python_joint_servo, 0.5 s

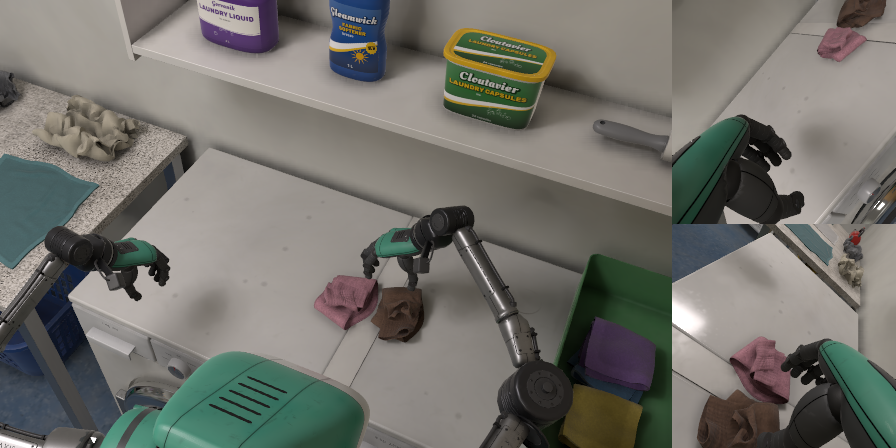R joints 109 32 -78 71 112 -78 -39, 605 -75 988, -1 -3 -100, 18 98 -3, 74, tips 15 3 124, 21 92 126, 4 93 126, -12 90 121, -27 91 109. L joints 99 98 -62 115 107 -73 -11, 450 377 1006, 1 0 -100, -87 50 -1, 38, tips 15 -20 125, 21 -73 125, 4 -73 125, -13 -73 122, -27 -75 110. Torso joints 160. Base. Camera -271 -184 2066, 67 17 -72, 25 -97 0
right.servo_j([1.899, 0.557, -1.355, 1.236, 1.946, -1.369, -0.685])
right.gripper.move(0.074)
right.move_thumb(0.015, 0.003, 0.124)
right.move_index(0.021, 0.092, 0.126)
right.move_middle(0.004, 0.093, 0.126)
right.move_ring(-0.012, 0.090, 0.121)
right.move_little(-0.027, 0.091, 0.109)
left.servo_j([1.719, 1.704, -1.089, 2.000, 1.871, -1.277, -0.184])
left.gripper.move(0.038)
left.move_thumb(0.015, -0.020, 0.125)
left.move_index(0.021, -0.073, 0.125)
left.move_middle(0.004, -0.073, 0.125)
left.move_ring(-0.013, -0.073, 0.122)
left.move_little(-0.027, -0.075, 0.110)
torso.move(0.160)
base.move(0.000, 0.000, 0.000)

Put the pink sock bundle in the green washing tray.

right.servo_j([1.943, 0.336, -1.431, 1.058, 1.909, -1.393, -0.684])
right.gripper.move(0.059)
right.move_thumb(0.015, 0.015, 0.124)
right.move_index(0.021, 0.085, 0.126)
right.move_middle(0.004, 0.086, 0.126)
right.move_ring(-0.012, 0.086, 0.121)
right.move_little(-0.027, 0.089, 0.109)
left.move_thumb(0.015, -0.020, 0.124)
left.move_middle(0.004, -0.074, 0.126)
left.move_little(-0.027, -0.076, 0.110)
